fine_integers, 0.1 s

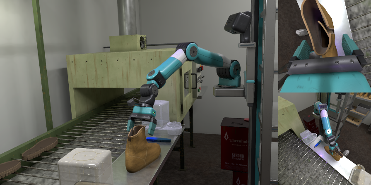R 584 487 154, 10 52 -85, 98 -18 0, 94. Camera 197 1555 523, 33 -93 -17, -94 -33 -5
58435,48740,15392,-20972,-17411,-6007,9400

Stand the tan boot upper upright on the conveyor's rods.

58583,49551,14146,-20960,-17394,-6040,9400
